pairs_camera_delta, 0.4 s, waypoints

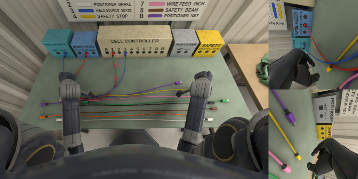R 400 -28 635, 71 32 63, 0 -89 45, 12, tips 15 28 125, 15 66 125, 7 44 74, -10 40 66, -21 39 60. L -387 -24 634, -71 30 64, -2 89 -45, 12, tips 15 -28 124, 15 -66 125, 7 -43 74, -10 -40 66, -21 -39 59. Base. Head 0 63. Camera 621, 0 -45 -89

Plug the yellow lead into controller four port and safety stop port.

R: position x=-1 y=+18 z=+35 rotation rx=-0.3 ry=-0.3 rz=-0.4 thumb thumb_x=+0 thumb_y=+0 thumb_z=+0 index index_x=+0 index_y=+0 index_z=+0 middle middle_x=+0 middle_y=+0 middle_z=+0 ring ring_x=+0 ring_y=+0 ring_z=+0 little little_x=+0 little_y=+0 little_z=-1 | L: position x=+3 y=+23 z=+32 rotation rx=+0.1 ry=+2.7 rz=+4.5 grip=-9 thumb thumb_x=+0 thumb_y=-5 thumb_z=-1 index index_x=+1 index_y=+6 index_z=-1 middle middle_x=+0 middle_y=+0 middle_z=+0 ring ring_x=+0 ring_y=+0 ring_z=+0 little little_x=+0 little_y=+0 little_z=+0 | base forward=+0 left=+0 turn_left=+0.0
